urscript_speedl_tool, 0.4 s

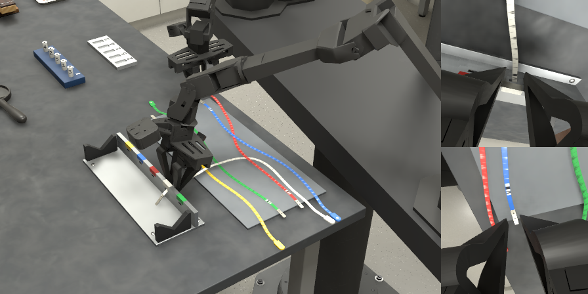R -36 824 1349, 0 100 0, -82 0 -57, 16. L -83 825 1015, -21 97 -14, 57 0 -82, 24. Camera 859, 0 59 81, 100 -1 0

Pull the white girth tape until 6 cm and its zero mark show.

speedl(in_tool([0.000, 0.000, 0.000, 0.00, 0.00, 0.00]), a=5) # right
rq_move(192) # right
speedl(in_tool([0.048, -0.014, -0.001, -0.09, 0.00, -0.35]), a=5) # left
rq_move(255) # left
